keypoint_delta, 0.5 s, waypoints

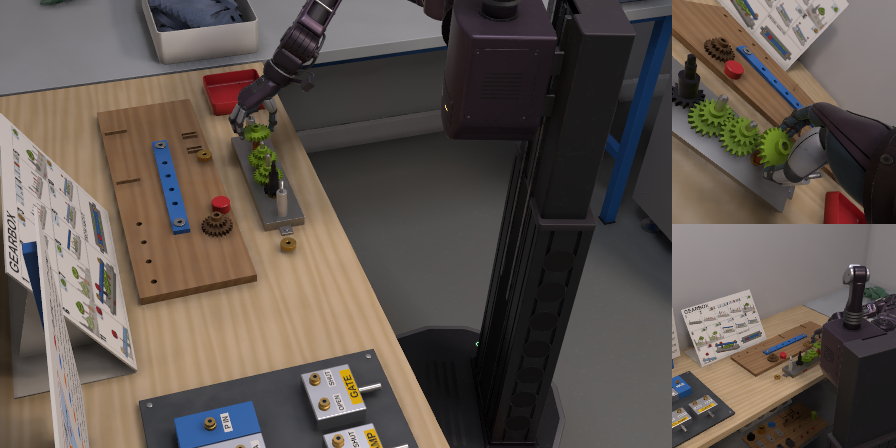R -137 1045 1523, 0 100 0, -94 0 -35, 50, tips 12 8 105, 21 71 105, 5 71 105, -8 35 47, -18 35 43. Base. Camera 1131, 2 65 76, 100 -3 0

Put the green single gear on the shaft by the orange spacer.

R500523500487500495515500506t501517498i497491500m501491499r500501499l501499501 B500500500
